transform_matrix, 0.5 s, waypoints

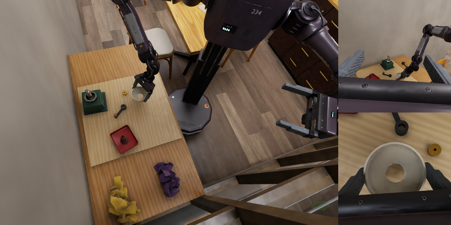R 330 -393 914, 42 -28 -86, -56 -83 0, 103. L 529 119 1462, -12 -99 -7, -99 12 7, 110. Base. Camera 818 -190 1852, -41 0 -91, -24 97 11
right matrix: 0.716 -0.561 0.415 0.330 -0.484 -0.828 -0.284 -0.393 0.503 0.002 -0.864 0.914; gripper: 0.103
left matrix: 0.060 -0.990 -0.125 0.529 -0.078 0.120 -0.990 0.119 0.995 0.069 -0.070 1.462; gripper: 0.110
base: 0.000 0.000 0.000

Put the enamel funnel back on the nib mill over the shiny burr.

right matrix: 0.581 -0.742 0.335 0.354 -0.639 -0.671 -0.377 -0.455 0.504 0.005 -0.863 1.090; gripper: 0.093
left matrix: 0.059 -0.991 -0.124 0.529 -0.078 0.119 -0.990 0.119 0.995 0.068 -0.070 1.463
